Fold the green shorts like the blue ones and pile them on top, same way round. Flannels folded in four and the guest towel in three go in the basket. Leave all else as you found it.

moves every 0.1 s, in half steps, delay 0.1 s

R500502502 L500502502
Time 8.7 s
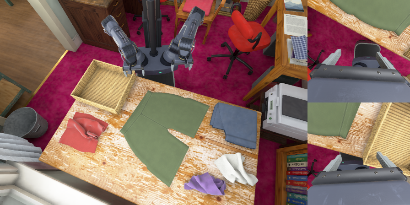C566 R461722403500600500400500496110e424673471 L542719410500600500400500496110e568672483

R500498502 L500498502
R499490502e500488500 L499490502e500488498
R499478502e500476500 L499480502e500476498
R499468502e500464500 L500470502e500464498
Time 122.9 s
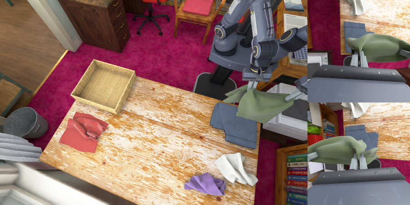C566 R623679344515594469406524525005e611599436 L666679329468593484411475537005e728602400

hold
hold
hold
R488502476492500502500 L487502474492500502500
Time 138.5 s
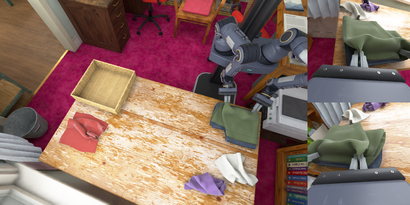C566 R625755353498551414401514510005e615652382 L667755339450552431415486551005e705655349

hold
hold
hold
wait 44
R500504506 L501498504
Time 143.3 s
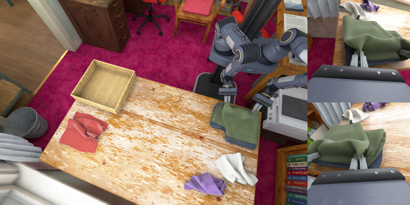C566 R625755353498551414401514510005e615652382 L667755339450552431415486551005e705655349

R501498510 L502492508
L501492506
R500502506
hold
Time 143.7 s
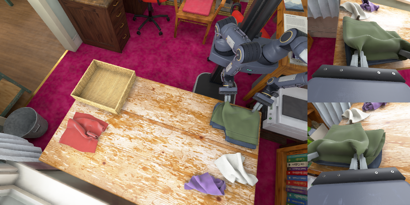C566 R625754354498551414401514510005e616651383 L668754340450553431415487551005e705653349

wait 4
L499504502
hold
hold
L500502502
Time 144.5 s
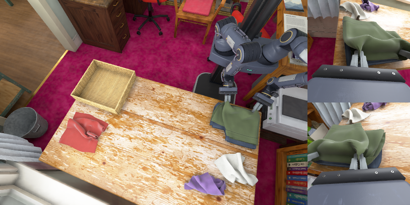C566 R625754354498552414401514510005e616650383 L668754340450553431415486551005e705653349

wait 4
R499504502502500500529 L500502502500498500529
hold
L499502502500500500500
hold
hold
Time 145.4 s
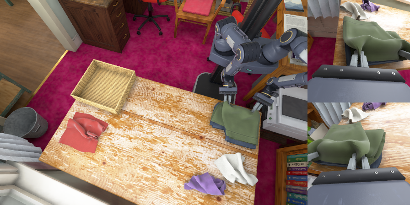C566 R625754354498552415402514510022e615650383 L668754340450553431415486551014e705653349

hold
hold
hold
R500490531 L515490527
R500478558 L529478548
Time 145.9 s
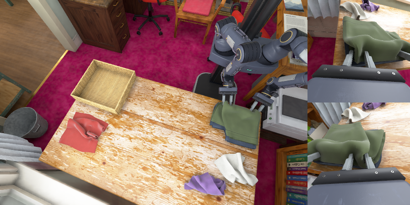C566 R625754354498552415401514510034e615650383 L668754340450553431415486551034e705653349

R500472558502502500500 L526472547501498498500e506478507
R498472542506502500500 L517472533505498495500e500462516
R497474528513504501500 L511474520510496491500e494434526
R495476520521508501503 L509476510515492486503e493412539
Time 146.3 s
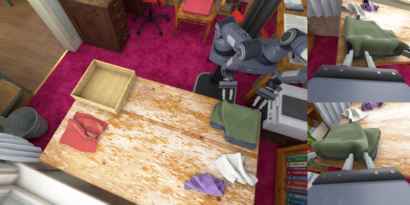C566 R625749365497555416402513512034e616646384 L673748348452555431414487550034e707650351

R492474517525510502500 L506474509518490483500e491398554
R490472517527510501500 L504472509520490482504e494394565
R489472515527510501500 L504472509520492482500e496398573
R487472514525510502500 L506472507520492482500e498406581
